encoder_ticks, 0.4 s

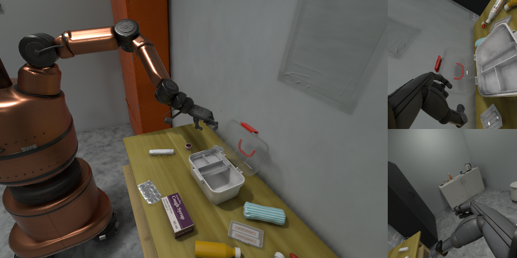R joints -20 35 -1 137 16 -62 62, 504 2 360, 62 73 -29, 74 -66 -11, 81, tips 13 -10 103, 18 89 104, 3 90 105, -11 90 102. L joints -96 -58 -127 86 33 -43 -99, 421 692 170, -2 42 -91, -72 -63 -28, 28, tips 14 -12 94, 13 -69 97, 5 -37 63, -8 -34 56. Torso joints 152. Camera 985 345 589, -75 38 -54, 43 90 3
1816,2441,2035,3603,2227,1347,2752,81,13,-10,103,18,89,104,3,90,105,-11,90,102,953,1388,604,3027,2428,1560,927,28,14,-12,94,13,-69,97,5,-37,63,-8,-34,56,152

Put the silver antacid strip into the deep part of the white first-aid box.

1815,2437,2036,3603,2229,1350,2751,81,13,-10,103,18,89,104,3,90,105,-11,90,102,985,1322,604,2990,2426,1556,780,41,13,-3,98,13,-76,99,5,-37,63,-8,-34,56,151
